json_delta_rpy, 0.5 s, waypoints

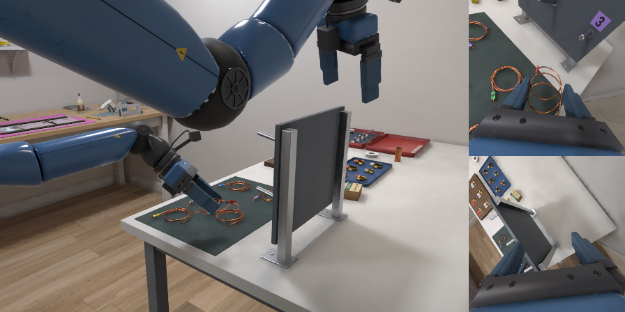R 744 -219 1165, 39 5 -92, -36 -91 -20, 94. L 659 44 887, 43 -62 -65, -73 -66 15, 65. Camera 126 -517 1227, 70 65 -29, 68 -73 0

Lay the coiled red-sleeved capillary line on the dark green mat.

{"right": {"position": {"x": 0.0, "y": -0.1, "z": 0.2}}, "left": {"position": {"x": -3.2, "y": 8.7, "z": -47.8}, "rotation": {"roll": 8.3, "pitch": -3.4, "yaw": -4.6}, "grip": 0.67}}
